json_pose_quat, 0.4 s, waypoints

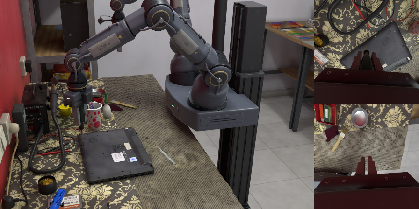R 341 -378 233, 0 0 -100, 0 -100 0, 8. L 571 227 149, 0 0 -100, -61 -79 0, 26. Base. Camera 588 1452 747, -22 -89 -41, -97 23 1
{"right": {"position": [0.341, -0.378, 0.233], "rotation": [0.001, -1.000, -0.002, 0.000], "gripper": 0.008}, "left": {"position": [0.571, 0.227, 0.149], "rotation": [0.001, 0.946, -0.325, -0.001], "gripper": 0.026}, "base": [0.000, 0.000, 0.000]}

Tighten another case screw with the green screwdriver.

{"right": {"gripper": 0.009}, "left": {"position": [0.570, 0.248, 0.149], "rotation": [-0.002, 0.995, 0.100, -0.002], "gripper": 0.000}}
